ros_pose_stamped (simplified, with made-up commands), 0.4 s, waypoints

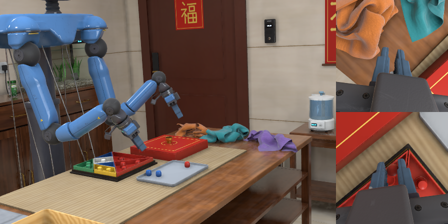R 516 -12 906, 27 45 -85, 86 -50 1, 22. L 413 454 952, 35 26 -90, 55 -83 -2, 13. Base. Camera 1698 -1468 1386, -57 80 -18, 82 57 -6
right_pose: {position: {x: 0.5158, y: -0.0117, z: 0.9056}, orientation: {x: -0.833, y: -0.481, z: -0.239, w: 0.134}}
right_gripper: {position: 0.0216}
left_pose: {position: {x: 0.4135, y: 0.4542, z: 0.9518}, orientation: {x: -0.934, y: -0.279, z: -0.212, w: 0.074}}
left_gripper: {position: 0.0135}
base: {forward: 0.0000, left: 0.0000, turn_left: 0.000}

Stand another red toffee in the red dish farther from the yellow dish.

right_pose: {position: {x: 0.4247, y: -0.0193, z: 0.9009}, orientation: {x: -0.780, y: -0.563, z: -0.222, w: 0.159}}
right_gripper: {position: 0.0000}
left_pose: {position: {x: 0.4135, y: 0.4542, z: 0.9520}, orientation: {x: -0.934, y: -0.279, z: -0.212, w: 0.074}}
base: {forward: 0.0001, left: 0.0000, turn_left: 0.000}
